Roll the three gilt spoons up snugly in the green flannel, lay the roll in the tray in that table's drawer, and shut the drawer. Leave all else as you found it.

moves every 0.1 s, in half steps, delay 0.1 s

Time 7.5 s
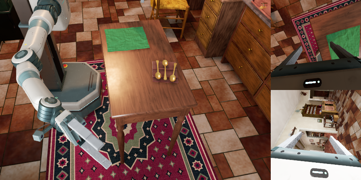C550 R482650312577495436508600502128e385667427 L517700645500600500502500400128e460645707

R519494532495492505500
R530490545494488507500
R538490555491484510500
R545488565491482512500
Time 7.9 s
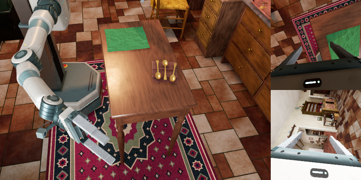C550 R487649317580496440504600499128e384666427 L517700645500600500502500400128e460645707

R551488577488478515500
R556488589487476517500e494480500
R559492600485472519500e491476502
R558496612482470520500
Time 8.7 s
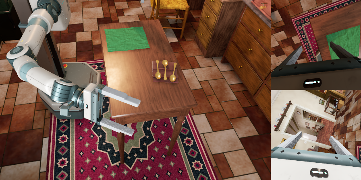C550 R505648345593506464487597482128e381662427 L517700645500600500502500400128e460645707

R533530647476460531500
R522538650474460530500e480490499
R511548651473460532500e475492500
R499558650473458532500e471496501
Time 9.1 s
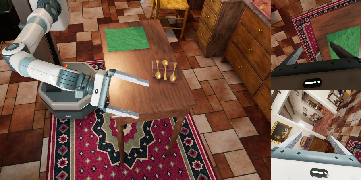C550 R511652367597518482476591465128e377658427 L517700645500600500502500400128e460645707

R487566649473458534500e473496499
R475576646472458536500e467500502
R463582643472458536500e469502500
R454590639472458536500e469506500
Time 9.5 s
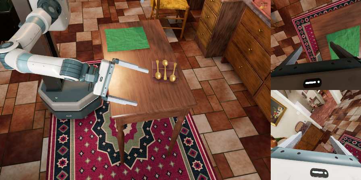C550 R510663390594535499470579447128e372657427 L517700645500600500502500400128e460645707

R443596634472458536500e465510501
R434602630475460535500e463516501
R425604623475460535500e463520501
R418604619477460533500e463524501
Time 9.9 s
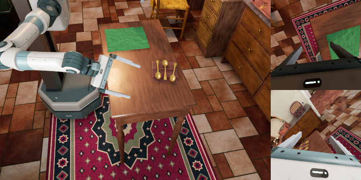C550 R501678411584552512470564429128e365657428 L517700645500600500502500400128e460645707

R411604614477460533500e465524501
R408604609478460531500e465530501
R405602604478462529500e467530502
R404598599480462528500e473534501
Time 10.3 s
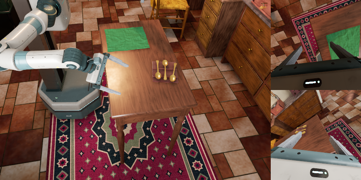C550 R488694428571568520476549416128e358660428 L517700645500600500502500400128e460645707

R405592596483462527500e475532502
R407588590483464525500e477532502
R410582584484466523500e477534502
R413576581486468521500e483536502
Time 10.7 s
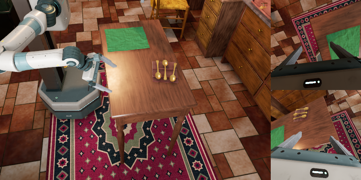C550 R474708443556579525488538408128e352665429 L517700645500600500502500400128e460645707

R417568576487468519500e483536502
R422562571489470518500e487536501
R428556564490472516500e487532501
R433550559490474514500e491530502 Le500500498
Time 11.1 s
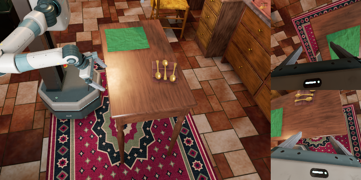C550 R461719455543586527500530405128e348670429 L517700645500600500502500400128e460645707

R441544553491476510500e491530504
R446538548494478509500e495528503
R454532542494482507500e493522502
R462528536494484507500e502518500
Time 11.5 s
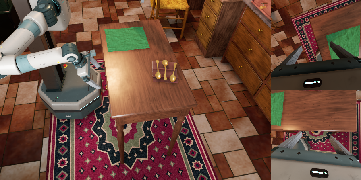C550 R452726463535589528510526404128e345675430 L517700645500600500502500400128e460645707

R470522527497488505500e502514500
R478516521497490503500e500512500
R484510514e504510501
R489506510500496502500e504506499
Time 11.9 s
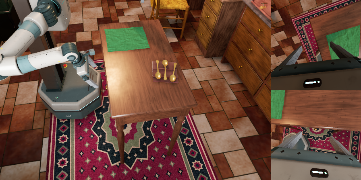C550 R448729467531591528516525404128e344678430 L517700645500600500502500400128e460645707

Re502500499
hold
hold
hold
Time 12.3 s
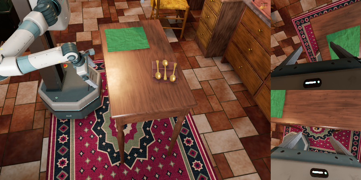C550 R447730468530591529517525405128e344679430 L517700645500600500502500400128e460645707

hold
R511538513498500500480 L498510493500516500491
R522576526498500500460 L498518485500532500481
R534610538e553492487 L499526479500546500500
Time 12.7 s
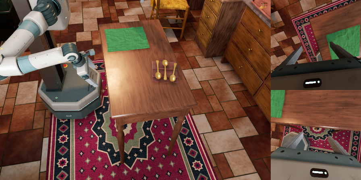C550 R448732468530591529517524405098e344678430 L517700644500600500499500400111e461645707

R539622541500500500480e562496485 L500528475500550500490
R539624541e572502485 L500530475498552500500
R539622541500500498480 L498528475498552500491
R537622540 L496528476498552500500
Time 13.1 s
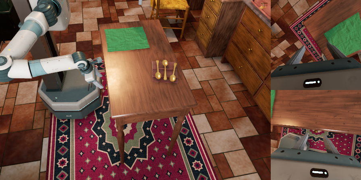C550 R454751474529591529517524405054e353677428 L517704640500600500472500404090e463648705

R535618540 L496528476500552500490e513512483
R528598534500498500500 L498528475500550500500e513510481
R520574526 L498528475500550498491e513510481
R513544516 L498528475500552498500e513514483
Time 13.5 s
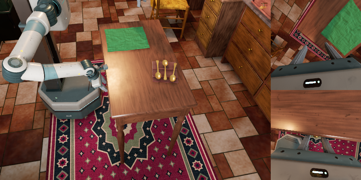C550 R460770480529591529518525405048e370677426 L517709635500600500444500417071e465651702

R506526510500500500460 L498528477500552498490e513516483
R503510505498502500460 L498528477500552500500e513518481
R498504501500502500460 L498530475498552500491e513516481
R481502501500500500490 L498530475498552500500e513518481
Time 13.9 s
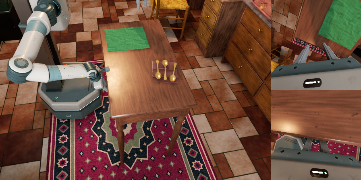C550 R461773481529591529518524405027e373677426 L517713632500600500425500434052e466653701

R460502496500500500490 L498530475498552500490
R426502489500500500490 L498528477500550500500
R390502484 L496526476500550500491
R369502479e366492517 L494524476500550498500
